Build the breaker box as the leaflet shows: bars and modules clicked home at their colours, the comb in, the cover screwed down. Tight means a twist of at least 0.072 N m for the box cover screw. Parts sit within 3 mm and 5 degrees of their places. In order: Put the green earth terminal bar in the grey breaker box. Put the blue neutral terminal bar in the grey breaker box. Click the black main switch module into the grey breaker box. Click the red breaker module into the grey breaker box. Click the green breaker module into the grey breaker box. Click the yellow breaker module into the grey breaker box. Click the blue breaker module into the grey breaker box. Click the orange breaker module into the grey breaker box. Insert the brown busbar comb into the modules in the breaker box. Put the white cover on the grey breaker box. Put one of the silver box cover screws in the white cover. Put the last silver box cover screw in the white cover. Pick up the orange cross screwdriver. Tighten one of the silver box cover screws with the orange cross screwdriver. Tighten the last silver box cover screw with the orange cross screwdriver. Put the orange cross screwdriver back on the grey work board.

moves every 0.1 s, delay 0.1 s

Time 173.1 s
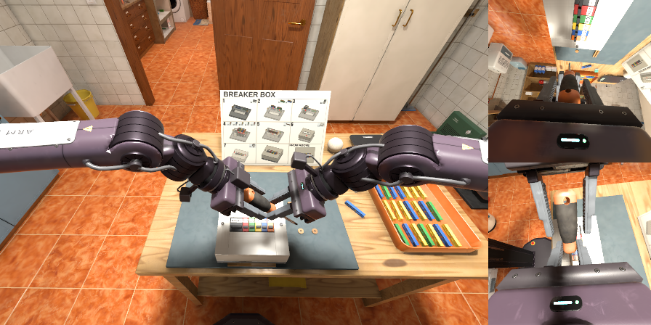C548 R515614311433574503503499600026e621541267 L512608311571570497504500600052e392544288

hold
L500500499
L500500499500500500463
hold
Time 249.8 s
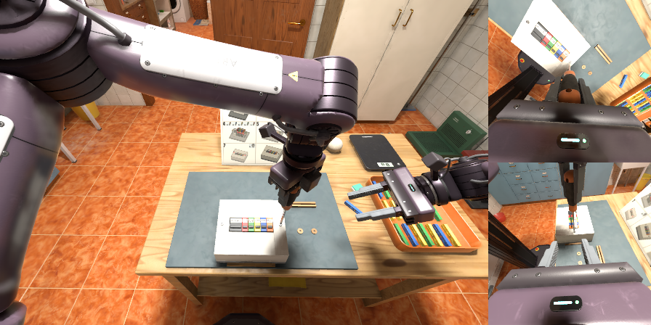C548 R564609310414551503503499600046e630560231 L527607315500600500565500576033e456518299

L500500500500444500500e504500499
L500499500500444500500e503501500
L499499500500443500500e503501500
L499499500500443500500e502501500
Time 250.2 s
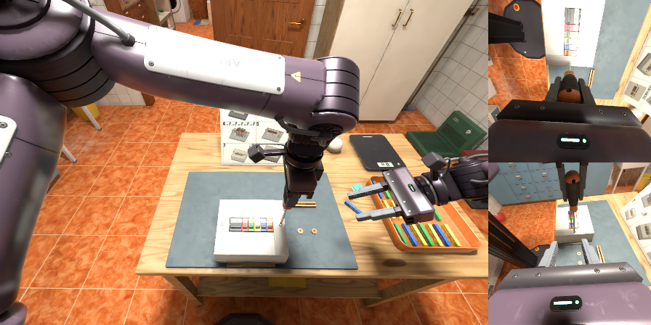C548 R564609310414551503503499600046e630560231 L527608316500600500484500599033e456518299

L499499500500443500500e501506503
L498499500500447500500e500507504
L498499499500467500500
hold
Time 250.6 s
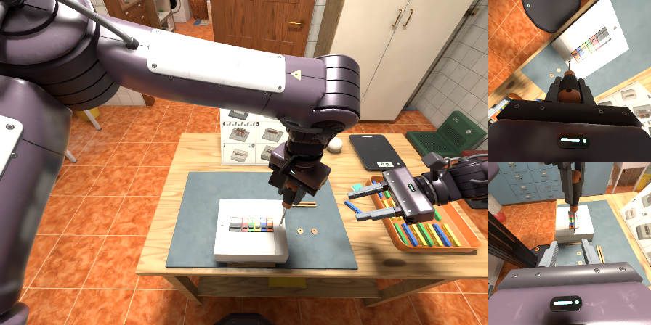C548 R564610310414551503503499600046e630560231 L527608316500600500417500555033e456520300

hold
L499500499500500499500
Le502498499
L498499499500500500500
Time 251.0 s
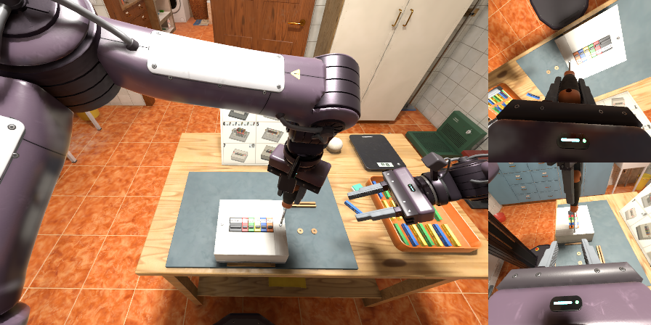C548 R564610310414551503503499600046e630560231 L527608316500600500416500554033e456520300

hold
hold
hold
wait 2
L499504499
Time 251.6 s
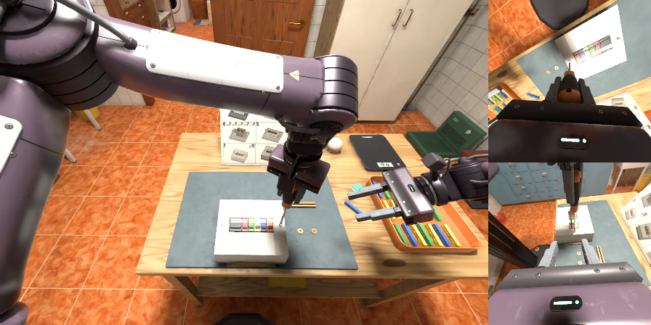C548 R564610310414551503503499600046e630560231 L527608316500600500416500554033e456520300

L499508498500502500500
L499505498500514500500
L499502498500529500500
L499502498500542500500
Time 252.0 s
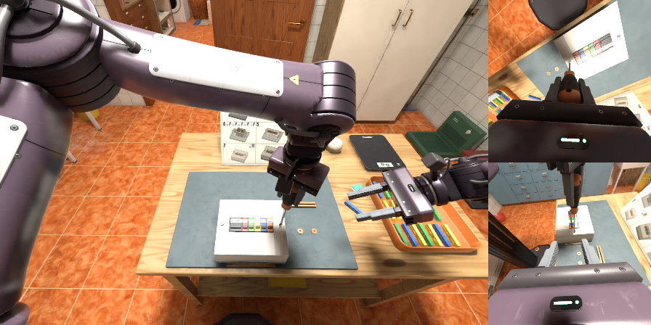C548 R564610310414551503503499600046e630560231 L527610316500600500430500571033e457519299

L499502497500550500500e505488491
L499502497500553500500
L498502497500554500500
L498502497500555500500e506487489
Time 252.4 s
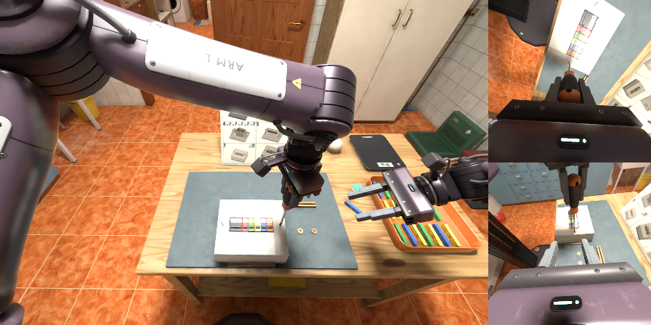C548 R564610310414551503503499600046e630560231 L527609316500600500490500600033e458514295

L498502497500555500500
L498502497500554500500e508487487
L498502498500554500500
L497502498500555500500
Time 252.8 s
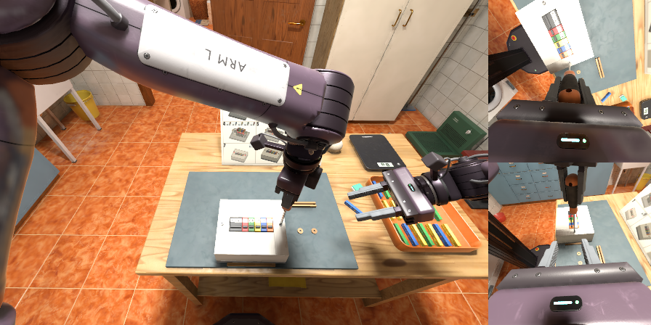C548 R564609310414551503503499600046e630560231 L527609316500600500573500568033e460507290

L497502498500555500500e510489486
L497502498500555500500
L497502498501554500500e508495492
L498502499501554500500e505499498
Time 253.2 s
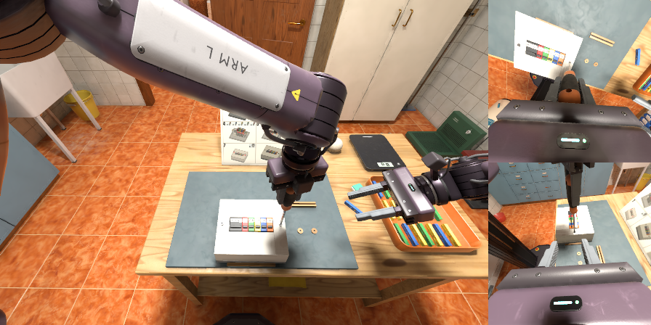C548 R564609310414551503503499600046e630560231 L526609316500600500600500492033e462502284

L498502500500555501500e505501499
L498502500500555500500e503502501
L497502500500554500500e502502502
L498502500500554500500e502503502
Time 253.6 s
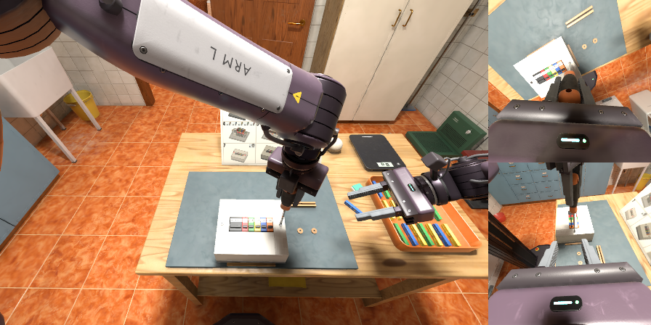C548 R564610311414551503503499600046e630560231 L526609316500600500562500422033e463502284

L498502500500554500500e503503501
L498502500501555500500e502503502
L499502500501556500500e503502501
L499502500501556500500e504502501
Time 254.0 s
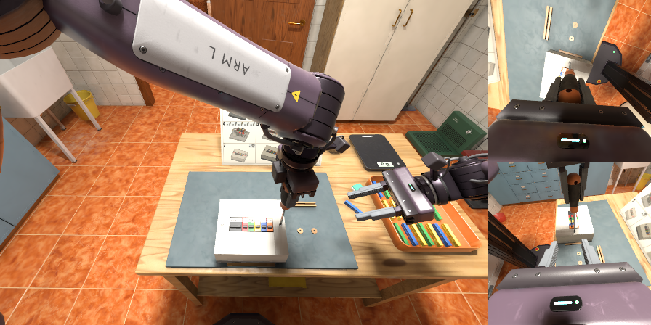C548 R564609311414551503503499600046e630560231 L526609317500600500486500401033e463503284

L499502500501552500500e503503502
L499502500500533500500
L499502500500513500500
hold
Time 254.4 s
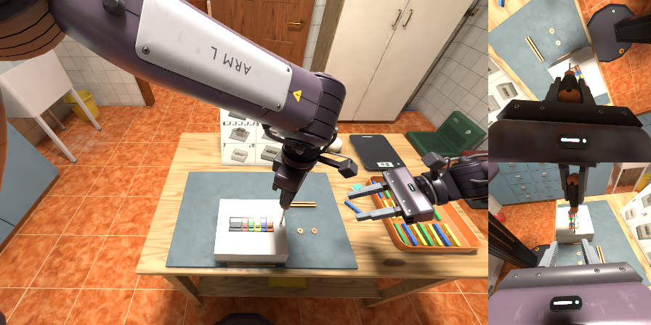C548 R564609311414551503503499600046e630560231 L526609317500600499442499419033e463503285

hold
L498502498501496500500
L498501498501490500500
L498498499501492500500
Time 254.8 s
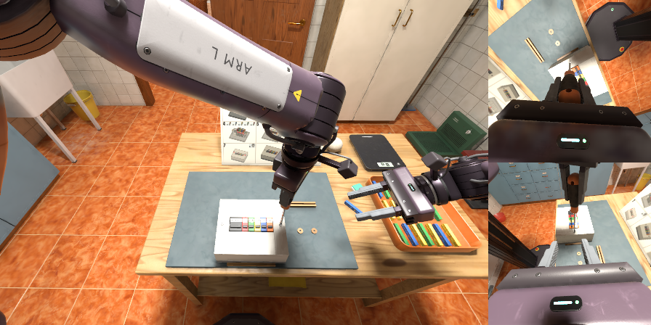C548 R564609311414551503503499600046e630560231 L526609317500600500446500416033e463503285

L498495499
hold
L499497499
hold
